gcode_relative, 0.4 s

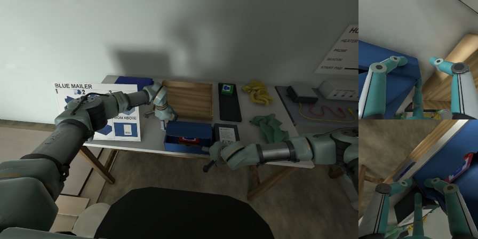R 480 -105 54, 51 18 -84, 79 29 54, 32, tips 0 -24 147, 21 12 147, -21 12 147. L 638 133 57, 16 -9 -98, 59 81 3, 56, tips 0 36 147, 31 -18 147, -31 -18 147. Base. Head 6 48. Camera 105 8 691, 66 7 -75, 11 -99 0

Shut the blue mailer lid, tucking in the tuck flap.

T1 G91 G1 X-1.1 Y1.4 Z-0.2 A0.0 B0.0 C0.0 S32.1
T2 G91 G1 X0.6 Y-0.3 Z-0.5 A0.0 B0.0 C0.0 S55.6
